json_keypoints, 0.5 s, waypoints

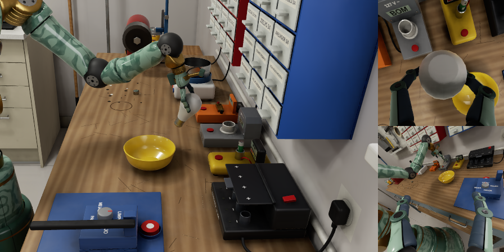R 338 -120 270, 16 95 -28, 91 -25 -32, 83, tips 0 -50 96, 0 49 97. L 444 406 153, 32 20 -93, 43 -90 -5, 50, tips 0 32 96, 0 -29 97. Camera 1044 -373 585, -54 71 -45, 77 63 6
{"right": {"points": [318.5, -233.7, 303.6, 290.7, -107.3, 286.2, 385.0, -133.2, 253.3], "thumb": [0.0, -49.5, 96.4], "index": [0.0, 49.0, 96.9]}, "left": {"points": [406.6, 382.5, 264.1, 459.4, 374.7, 151.0, 429.5, 438.3, 154.5], "thumb": [0.0, 32.4, 95.8], "index": [0.0, -28.9, 96.8]}}

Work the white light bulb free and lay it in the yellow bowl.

{"right": {"points": [318.7, -234.3, 303.4, 290.8, -107.8, 286.0, 385.2, -133.7, 253.2]}, "left": {"points": [432.9, 320.2, 260.1, 449.5, 298.2, 140.1, 432.5, 350.9, 140.9], "thumb": [0.0, 14.1, 93.5], "index": [0.0, -0.8, 88.8]}}
